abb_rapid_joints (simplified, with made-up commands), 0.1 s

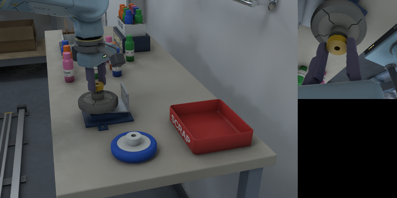R joints 64 36 89 110 -64 88 -123, 470 -27 97, 0 0 -100, -71 -71 0, 31. Torso joints 373. Camera 387 -813 435, 24 87 -43, 96 -27 0
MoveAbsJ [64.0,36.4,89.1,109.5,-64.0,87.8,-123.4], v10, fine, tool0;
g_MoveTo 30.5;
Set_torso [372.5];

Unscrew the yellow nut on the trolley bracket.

MoveAbsJ [63.8,36.5,88.8,109.5,-64.3,87.8,-124.1], v20, fine, tool0;
g_MoveTo 0.0;
